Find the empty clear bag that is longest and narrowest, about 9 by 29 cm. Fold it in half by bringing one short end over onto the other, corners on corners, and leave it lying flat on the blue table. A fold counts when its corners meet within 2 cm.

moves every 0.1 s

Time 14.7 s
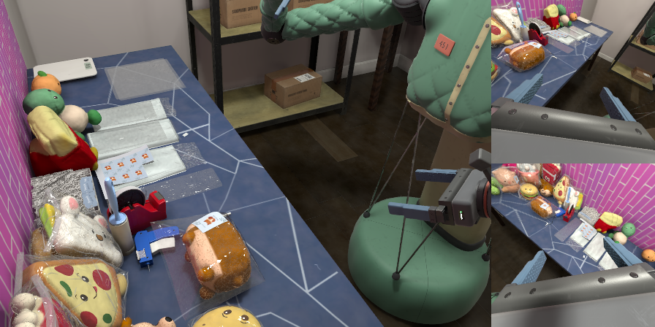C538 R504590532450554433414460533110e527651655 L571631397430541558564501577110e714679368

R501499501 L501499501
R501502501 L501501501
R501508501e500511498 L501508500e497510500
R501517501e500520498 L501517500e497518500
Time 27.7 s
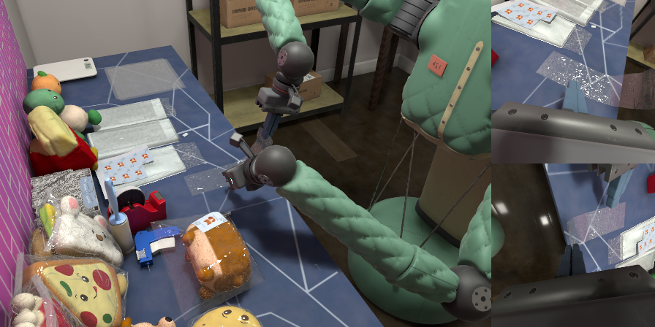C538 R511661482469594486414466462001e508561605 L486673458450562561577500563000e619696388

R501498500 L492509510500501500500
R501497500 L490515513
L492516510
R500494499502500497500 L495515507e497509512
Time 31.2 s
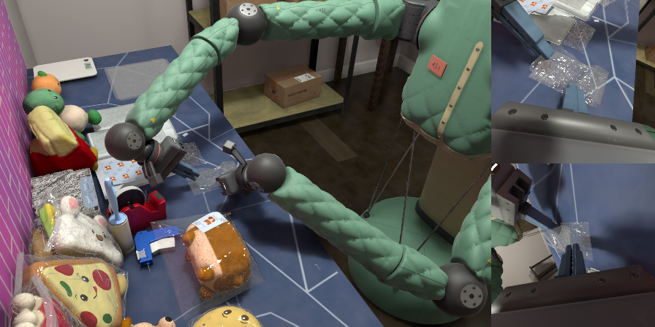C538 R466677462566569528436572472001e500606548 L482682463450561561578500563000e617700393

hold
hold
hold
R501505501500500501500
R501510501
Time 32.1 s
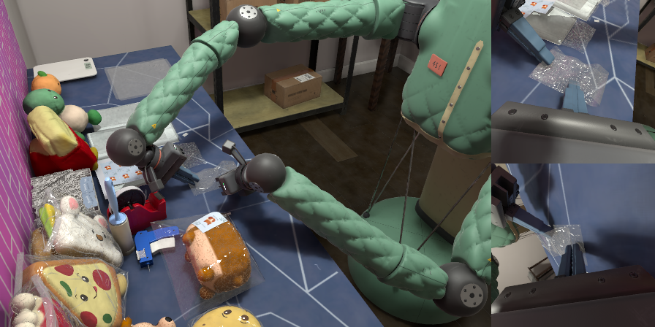C538 R465682462565570528436571472001e500608547 L482682463451562561578500563000e618700393

L506493488495506501500
L510492478490511503500
L513490475487514503500
L513489478486515503500
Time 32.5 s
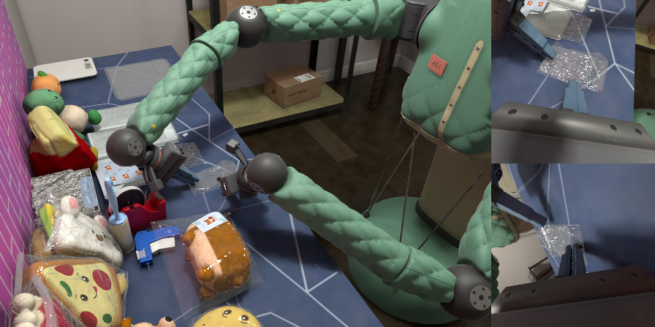C538 R465682462565570528436571472001e500608547 L485679455456567560585509552000e618694387

L510487486487515503500
L508488492487515503500
R501500501 L506489497487515503500e486483496
L504489499486514503510
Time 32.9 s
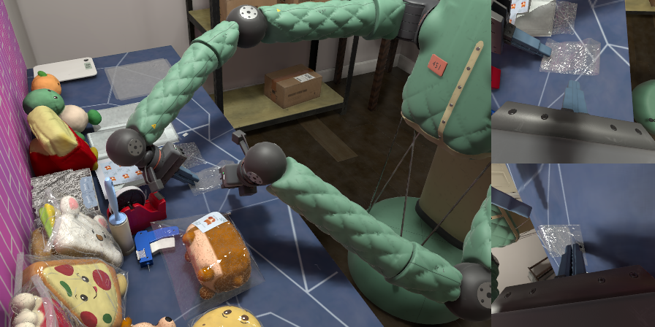C538 R465682462565570528436571472001e500608547 L488675451465576555593521530000e615685381

L502490501486514503507
L501490502486515504508
L500491504487515503500
L499492506487514503505
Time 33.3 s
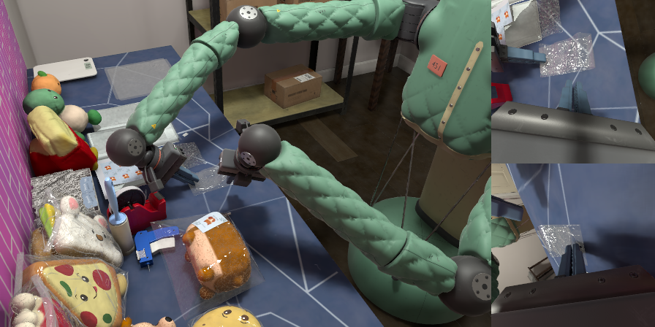C538 R465682462565570528436571472001e500608547 L489672451472584546596529505006e609676380

L497492507487514503500
L497493507487514504503
L497494508486514503500
L496494509486515504503
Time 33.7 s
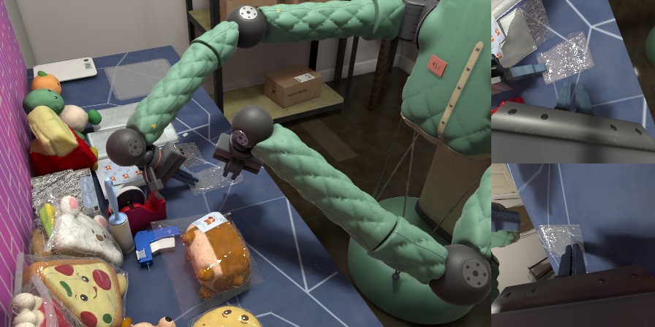C538 R465682462565570528436571472001e500608547 L487670454476591534593532481011e603668380

L496495509486515503500
L496497509487514503505
L496498509487514503500
L495499508487514504505
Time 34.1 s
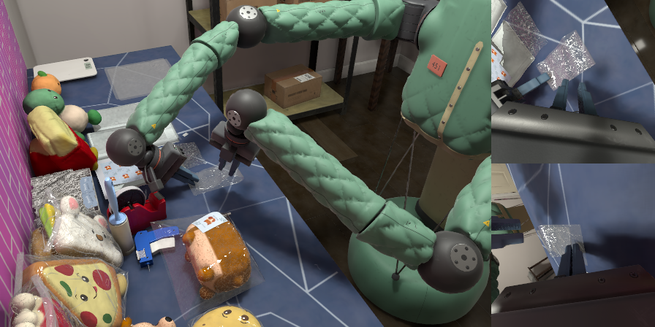C538 R465682462565570528436571472001e500608547 L485669458477595521585530456019e597660382

L494499508487514504500
L493500509486515503505e485489510
L492501509486515503500
L492501509486514504506
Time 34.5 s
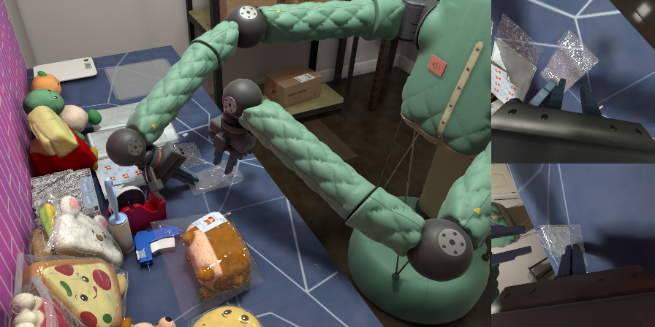C538 R465682462565570528436571472001e500608547 L482670461476597508572523434029e591654385

L492500509487514504500
R501500501500500501500 L492501509487514503505
L492503508487514503500
L492506507487514503500
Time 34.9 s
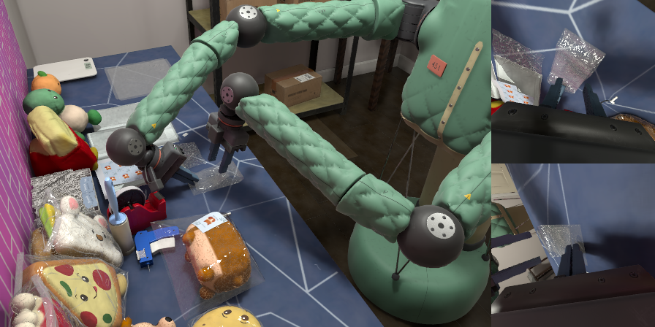C538 R465682462565571528435571472001e500608547 L478671464472596495556512418040e586648387

L492514507487515504500
L494523506488514503500
L498524504492509502500
L503517503e501513504
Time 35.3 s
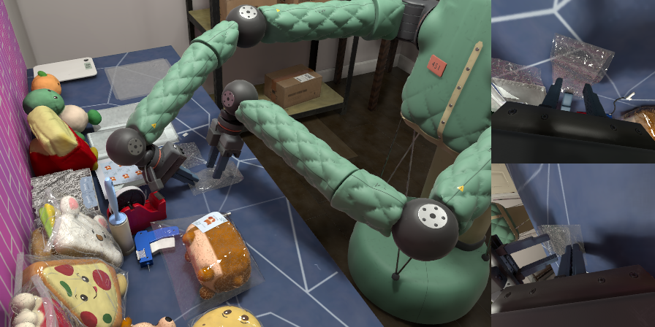C538 R465682462565571528435571472001e500608547 L476679467466593485540500408040e584647389

L509509503500500500500
L514504505501499499500
L518502507502500497500
L520501508502500495500
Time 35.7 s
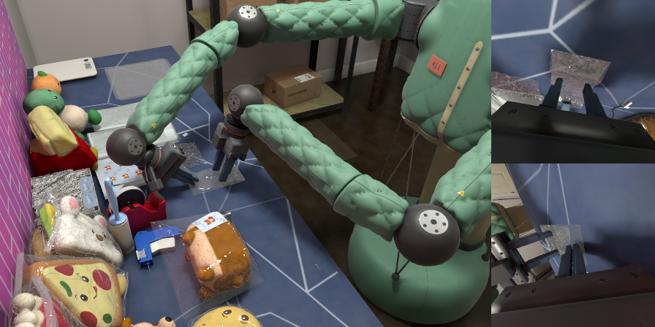C538 R465682462565571528435571472001e500608547 L480682469468594486540500408040e586650388

L519500508502500494500
L518500508503500494500
L517501508503500493500
L516501507503500493500
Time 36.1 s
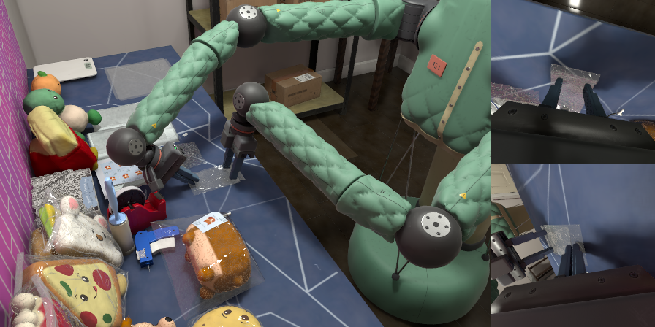C538 R465682462565570528435571472001e500608547 L487682471475596489540500408040e587650388

L515502507503500493500
L512502505502500495500
L507501503501500497500
hold
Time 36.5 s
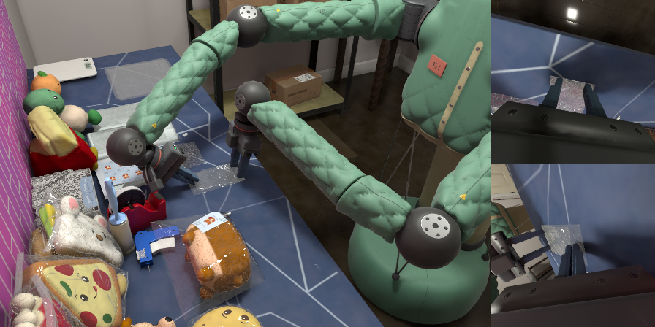C538 R465682462565570528435571472001e500608547 L492683474482598492540500408040e587651388

hold
hold
R502497501500500501510
R503495501500500501512
R503493501 L501499500
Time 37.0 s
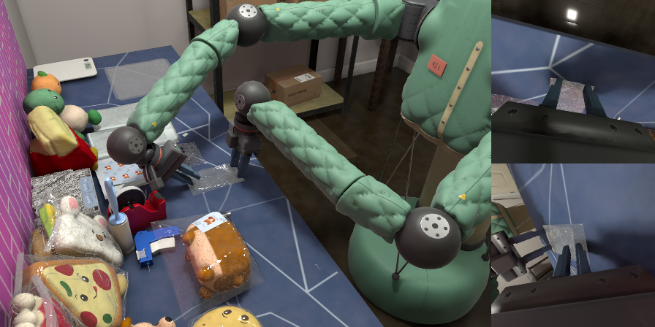C538 R465680462565571528435571472013e500607548 L492683474482598492540500408040e587651388

R502497501
hold
R500496500
R494496497499500501500
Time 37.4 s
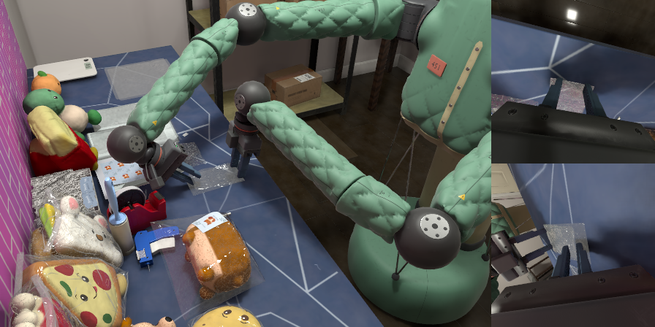C538 R465680462565571528435571472013e500606548 L492683474482598492540500408040e587651388

R488494494498500502506
R486488495497500506500 L500497500
R488480498496500510515 L501494500
R491470507494500514500e499474514 L501489500e499503503
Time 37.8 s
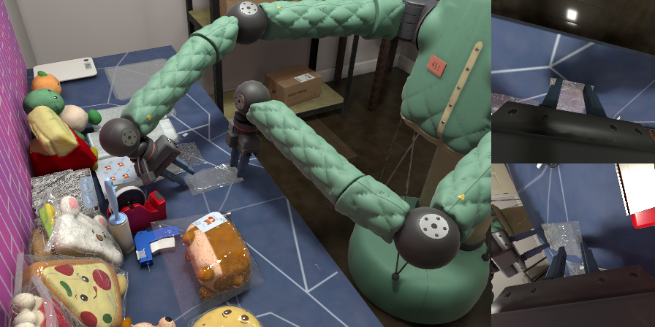C538 R460676461559576526430564470028e500603548 L492683474482598492540500408040e586651388

R493465516493500516511 L501485500e498502503
R493463527494500515500 L500483501e496497503
R493466533494500513511 L498481500500500501500
R491470539495500511500 L494483497
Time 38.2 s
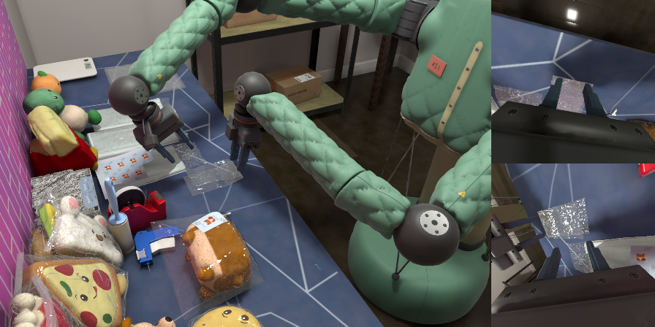C538 R457663470542589518419546464050e499587566 L491676474482598492540500408040e586649389

R489473543496500510506 L489485494500500499500
R488478545497500508500e502487541 L484489492501500497500
R486483545497500507500e503490538 L479492490502500495500
R485486546498500506500 L475496488503500495500
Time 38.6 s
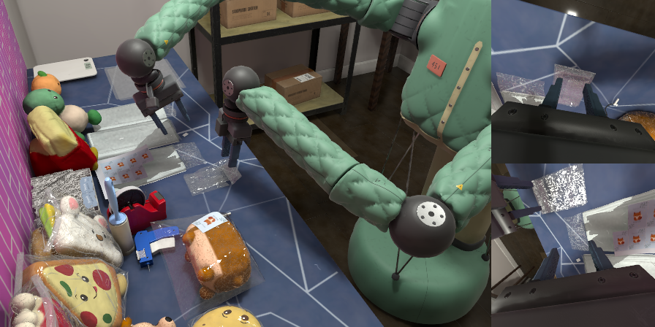C538 R451654488530594513414533462056e500578588 L485672471485599493540500408040e583645390

R484488547498500505503 L472499487503500495500
R485491542 L472502487502500496500
R486494535499500502500 L472503487502500496500
R492497521 L473506487502500496500
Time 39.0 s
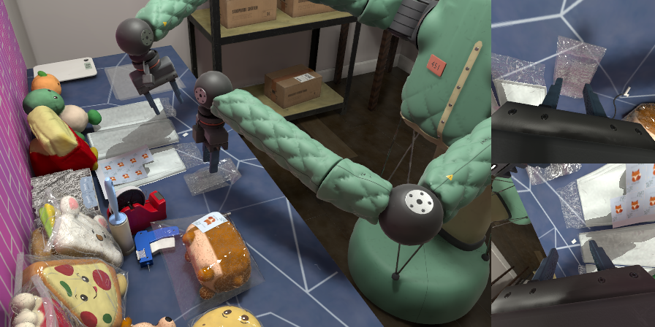C538 R444651505526596511412528461059e502577603 L473673466493600497540500408040e578643396

R498498508e498503495 L476510487501500496500e487503520
L483517492501500498500
L492522495
L498519498500500500500
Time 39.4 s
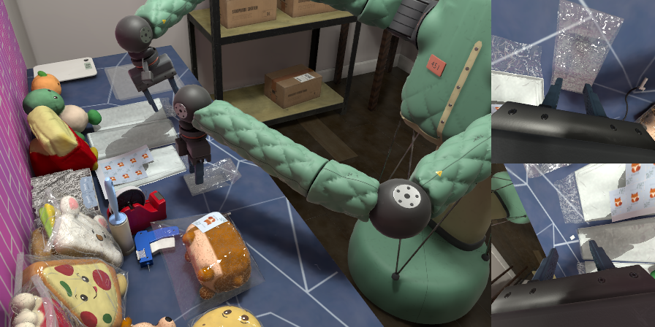C538 R443651507525596511412527461059e503576605 L465680462497600499540500408040e575644400

L500513500
L501506501
hold
hold
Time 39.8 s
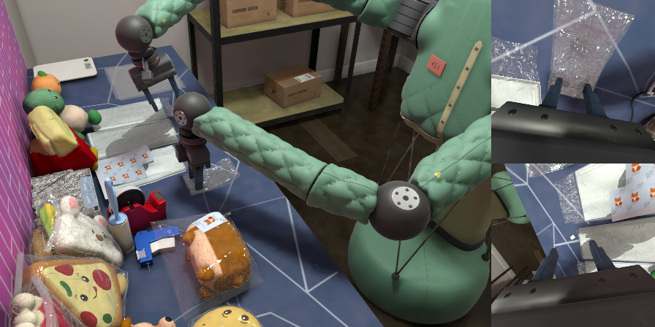C538 R443651508525596511412527461059e503576605 L465683462497600498540500408040e575646400

R501498500
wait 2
R502498499
R502497498
hold
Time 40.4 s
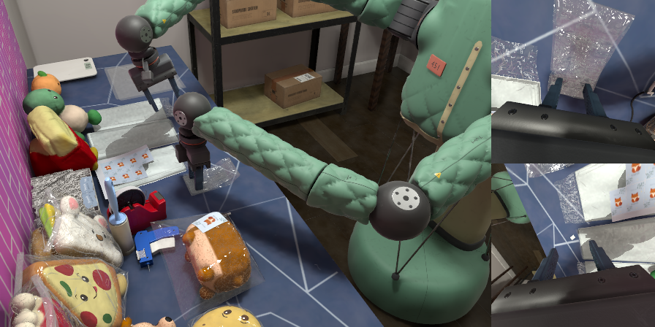C538 R443650507525596511412527461059e503576604 L465683462497600499540500408040e576646400

hold
hold
L502489500
L503477499500499501511
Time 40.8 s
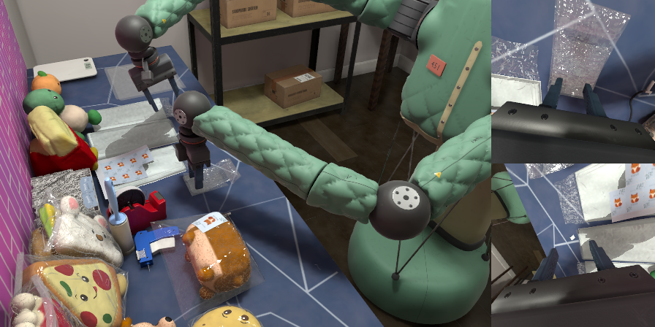C538 R443650507525596511412527461059e503576604 L465681462497600498540500408040e575645400

R501498500 L511465494500498503500
L521461487500496504517
L529461480501495505500e517496475
R502498499 L532464477502494504507e521492471
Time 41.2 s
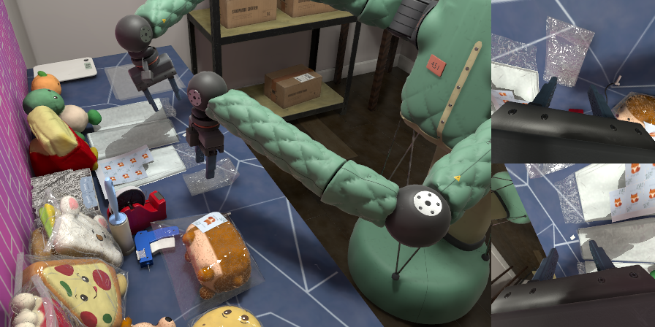C538 R443650507525596511412527461059e503576604 L473667456491600499545503411066e581641392

L533469474503494503500e523491470
R501499500 L532470472503493502504e526489469
L530477472503493501500e526484470
L525483476503494501500e524485474
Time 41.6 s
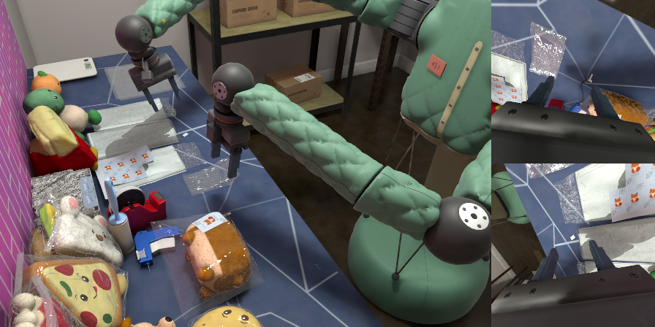C538 R443650507525596511412527461059e503576605 L486656445488599501553508416070e592635378

L516490485e514494486
L507496494e504502497
Le497502503
hold
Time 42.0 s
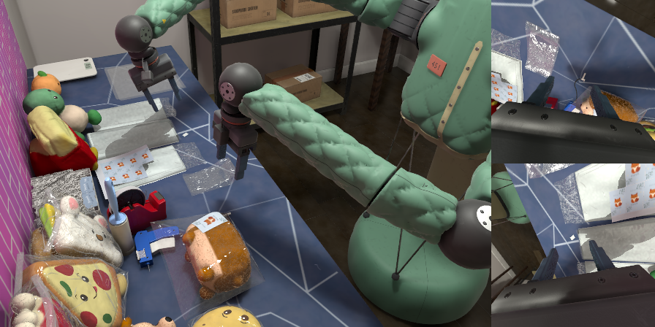C538 R443651507525596511412527461059e503576604 L488655443487599502554509417070e596632373

R501498500 L501499502500500500494
L499503511499502500500
L497508522498504499490
L495515532497506498500
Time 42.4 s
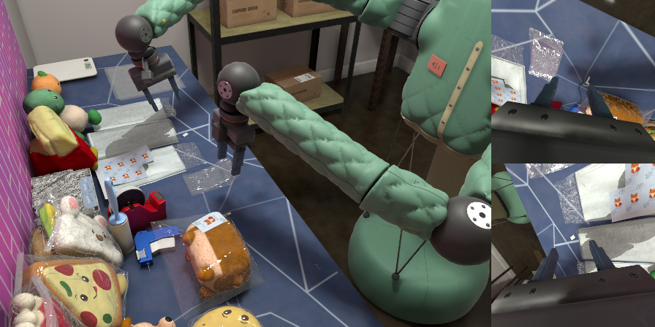C538 R443650507525596511412527461059e503576605 L487658449489599501551507414056e594633376

L494519536497507498492
L494523537497507498500
L495526537498507498493
L497528534498506498500
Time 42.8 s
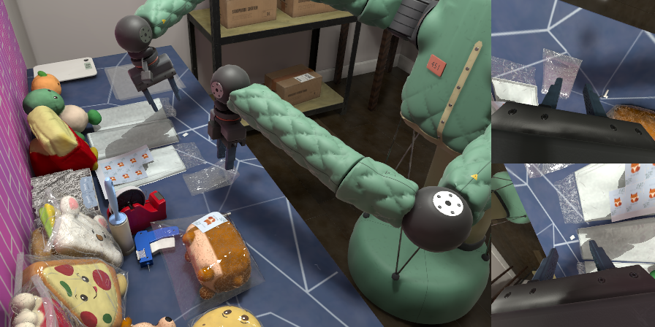C538 R443650507525596511412527461059e503576604 L484668464492600498543502410041e585635384

L499531530498505498500
R502498499 L504531520500503498500
L508530510501501497500
L509524503
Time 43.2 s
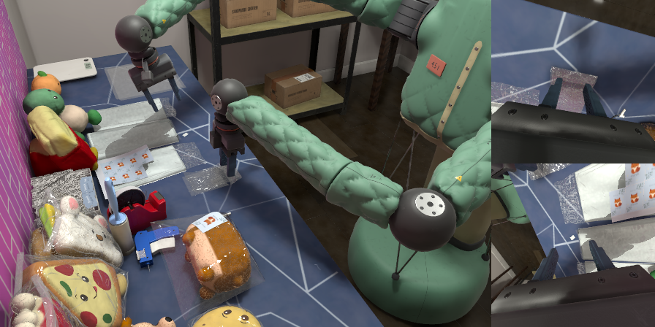C538 R443650507525596511412527461059e503576604 L486681471496600498540500408041e582641390

L507516502501500498497
L504508501501500499509
hold
R501499500
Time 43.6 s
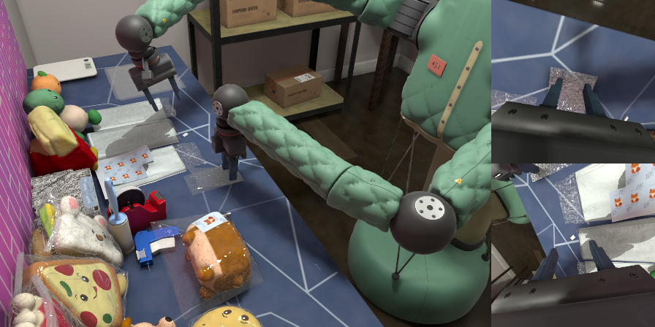C538 R443650507525596511412527461059e503576604 L487683472497600499540500408039e583643390

hold
hold
hold
L501493500
L502484499500499501509e497499503
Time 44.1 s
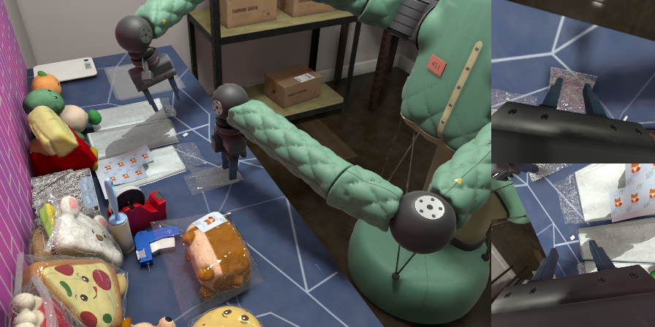C538 R443651507525596511412527461059e502576604 L487682471497600499540500408040e583643390

L504471495500498502500e500494498
L508462490500497503519
L512457481501496505500
L517459473502494505507
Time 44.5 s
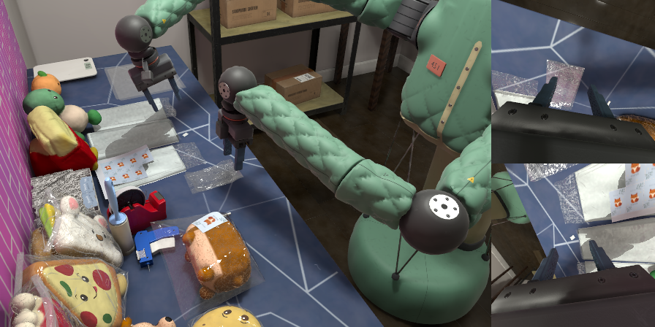C538 R443650507525596511412527461059e503576604 L490668466492600499544503410065e585638385

L519463466502492504500
L520468464503492503504
L519476467503494502500
L516482471503495501500
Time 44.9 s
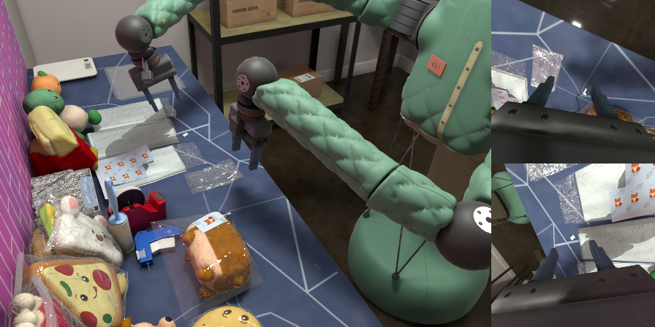C538 R443650507525596511412527461059e503576604 L497656453488599502552508415070e596634374

L510490483
hold
R501498500 L502499500500500500500
hold
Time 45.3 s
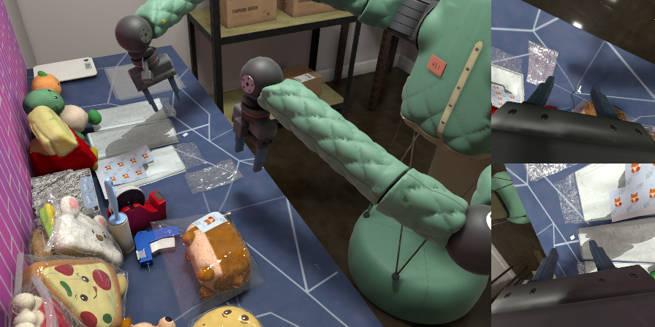C538 R443650507525596511412527461059e503576605 L499655450488599503554509416070e599633371

hold
hold
L492502504499501500497
L481507508498503499491
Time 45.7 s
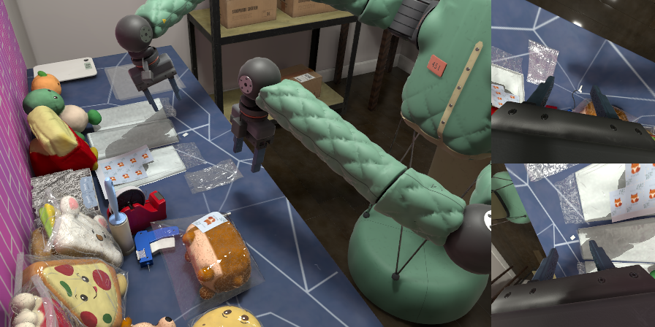C538 R443650507525596511412527461059e503576604 L497656450488599502553508416062e599633371

R501499500 L472512513498505499500
L468514513498505499494
R502498499 L465517515497506499500
L464519515497506498494
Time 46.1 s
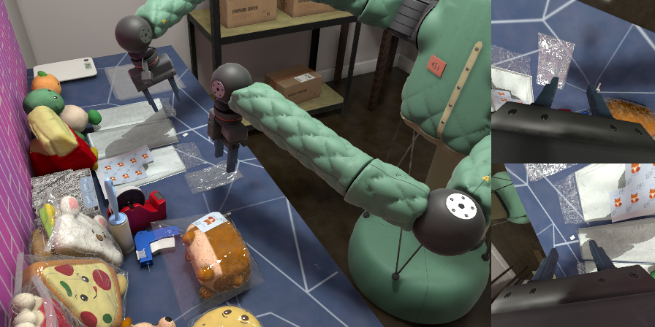C538 R443650507525596511412527461059e503576604 L483663456491600499546504412049e588633381

L464520517498506498500e470509536
L465521517498505498493
L468525514499504498500
L474526509500503498500
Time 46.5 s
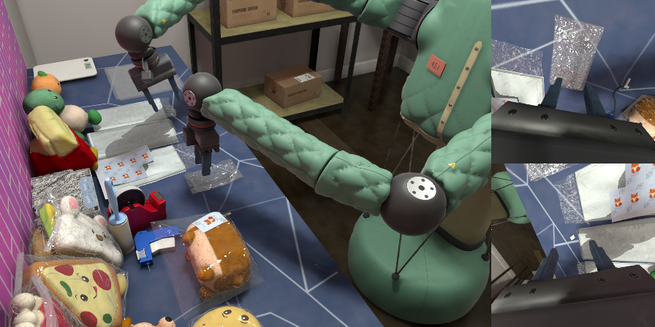C538 R443650507525596511412527461059e503576604 L468673462495600498541500409042e578635394

L482528503500502498500
L490527500500501498500
L496521498
L498514498
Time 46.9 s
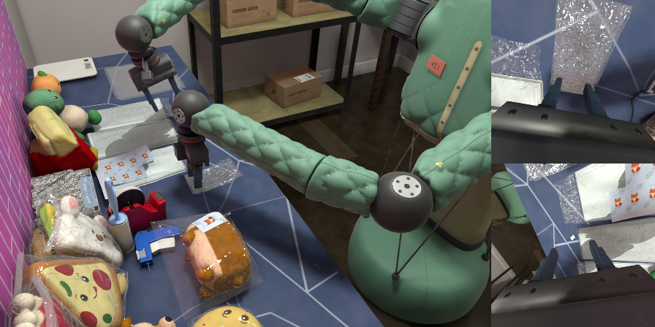C538 R443650507525596511412527461059e503576604 L464683463497600498539499408042e575639399

L500505499
hold
hold
hold
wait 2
